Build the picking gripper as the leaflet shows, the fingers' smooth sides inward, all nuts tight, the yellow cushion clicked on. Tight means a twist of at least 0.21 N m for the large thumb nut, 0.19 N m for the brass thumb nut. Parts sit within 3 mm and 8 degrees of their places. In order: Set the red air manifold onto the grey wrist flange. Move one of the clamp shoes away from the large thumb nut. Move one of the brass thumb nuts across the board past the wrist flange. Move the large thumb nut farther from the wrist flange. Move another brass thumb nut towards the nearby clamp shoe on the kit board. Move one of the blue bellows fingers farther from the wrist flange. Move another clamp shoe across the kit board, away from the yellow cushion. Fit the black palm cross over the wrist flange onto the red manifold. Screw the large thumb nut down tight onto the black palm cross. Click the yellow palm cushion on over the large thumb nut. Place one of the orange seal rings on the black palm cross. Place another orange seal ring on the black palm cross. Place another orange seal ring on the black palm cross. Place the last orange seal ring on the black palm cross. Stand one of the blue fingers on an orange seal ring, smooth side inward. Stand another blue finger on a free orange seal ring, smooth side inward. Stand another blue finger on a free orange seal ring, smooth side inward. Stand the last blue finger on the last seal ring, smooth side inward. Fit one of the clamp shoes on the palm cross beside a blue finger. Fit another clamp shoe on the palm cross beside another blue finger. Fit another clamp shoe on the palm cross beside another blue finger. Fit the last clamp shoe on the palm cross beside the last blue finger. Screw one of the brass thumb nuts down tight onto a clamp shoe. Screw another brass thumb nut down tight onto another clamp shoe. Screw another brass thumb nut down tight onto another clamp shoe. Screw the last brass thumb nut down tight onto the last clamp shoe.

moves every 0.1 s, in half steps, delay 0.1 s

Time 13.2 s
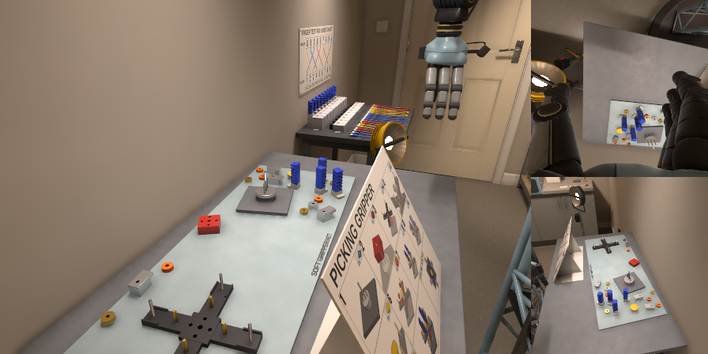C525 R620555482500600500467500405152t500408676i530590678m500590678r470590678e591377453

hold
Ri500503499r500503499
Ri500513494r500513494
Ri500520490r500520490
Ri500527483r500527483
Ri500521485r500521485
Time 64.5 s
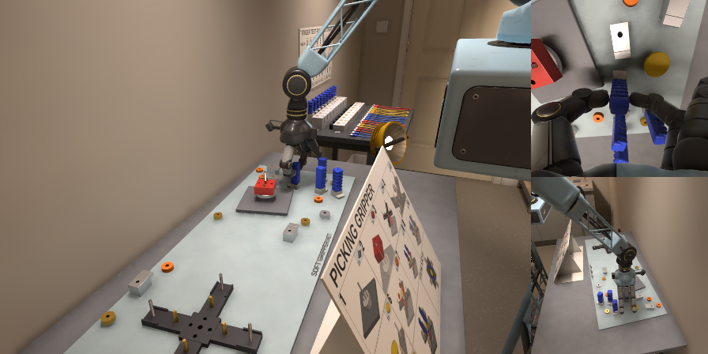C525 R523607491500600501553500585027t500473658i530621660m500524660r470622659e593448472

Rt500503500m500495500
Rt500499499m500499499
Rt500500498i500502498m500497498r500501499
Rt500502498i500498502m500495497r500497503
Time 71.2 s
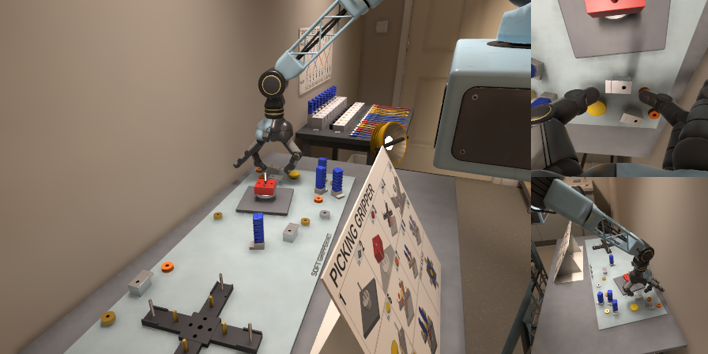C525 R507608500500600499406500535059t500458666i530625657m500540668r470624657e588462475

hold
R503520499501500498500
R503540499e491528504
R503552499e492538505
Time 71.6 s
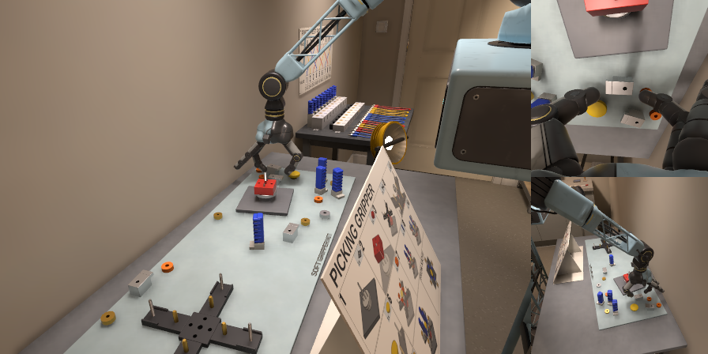C525 R507611500500600500406500535059t500458666i530625657m500540668r470624657e588462475

R502546501t500502497m500498497e491534504
R500528500t500505492m500495492e492520502
Rt500505493m500495492e497508501
Rm500495495
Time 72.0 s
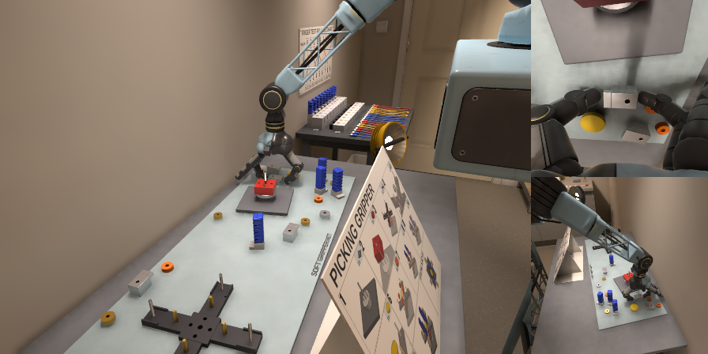C525 R507619500500600499406501535051t500461661i530625657m500536663r470624657e586469476

Rt500501498m500495499
Rt500501499m500495500
Rt500501502m500499500
Rt500500505i500499501m500498499r500498502
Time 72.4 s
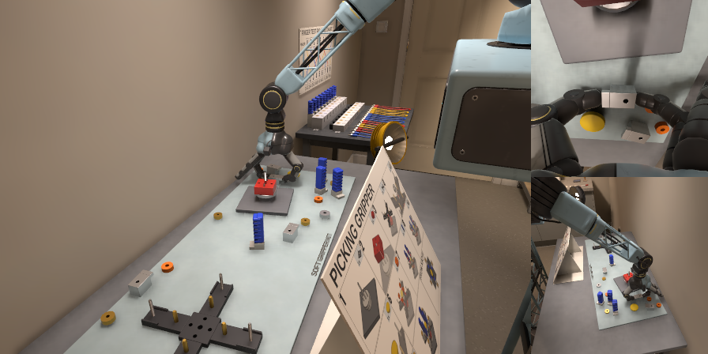C525 R507619500500600500406500535045t500463657i530625657m500532660r470624657e586469476

R502496501t500501504i500495504m500496498r500494505
R500478500i500492507r500493506
R499456497t500504497i500492506m500495499r500492506
R497432486500496500500i500492506r500492506e509448493
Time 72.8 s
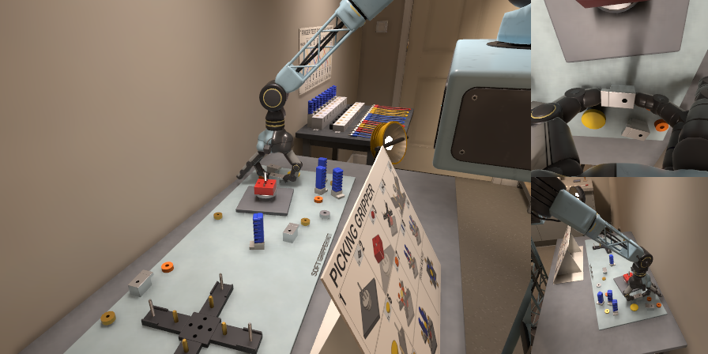C525 R507616501500600500406500535045t500462662i530619662m500531659r470619662e586468475

R491420472500494500500i500493505r500492506e511436490
R479414450500490500500i500492505r500492505e503432488
R467414431500486500500i500493505r500492505e495430485
R457422412498482499500i500494504r500492505e480432483
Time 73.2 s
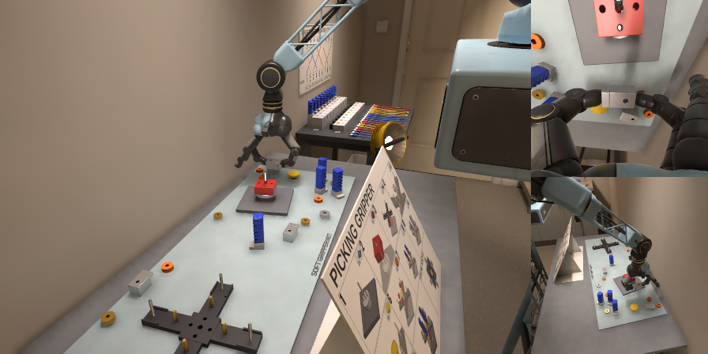C525 R505600493500600501405500530044t500464659i530609669m500531660r470609669e588455474

R451434403498482499500i500496502r500493504e470442484
R449456398498480499500i500499500e459460487
R447476398498480499500i500499500e454476491
R447498398498478499500i500497502e440494495
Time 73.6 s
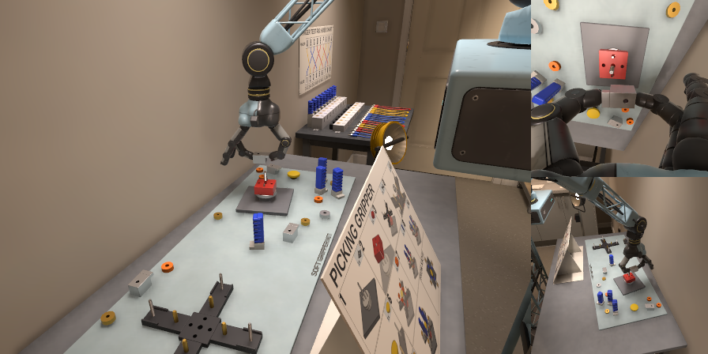C525 R495588474500600501401500517044t500464659i530604672m500531660r470601673e582443470

R447516398498480499500e432508497
R447532398498480499500e425522497
R446544400499480502500e420534497
R444554399499478502500e414544495
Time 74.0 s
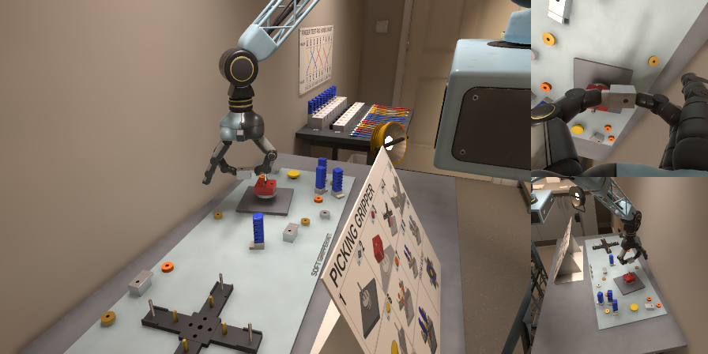C525 R484592453501600500400501503044t500464659i530601674m500531660r470601673e568444469

R444560402500478500500e409550492
R449566409500482500500e413554490
R456566422500484500500e423556489
R467564446499488502500e436558490
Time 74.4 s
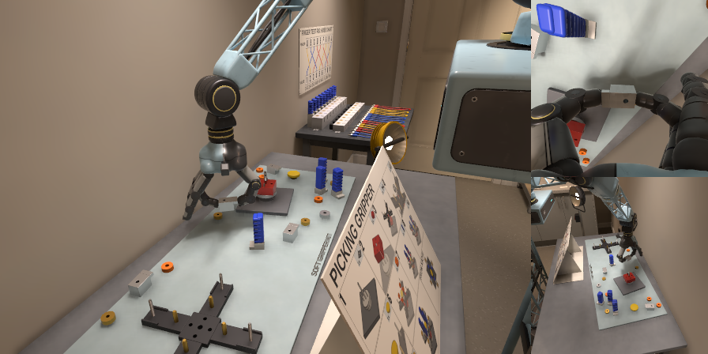C525 R473605434501600500401501489044t500464659i530601674m500531660r470601673e550454468

R476560462499492502500e453556493
R488554481e474546496
R497546493e485538498
R502526501e497520501
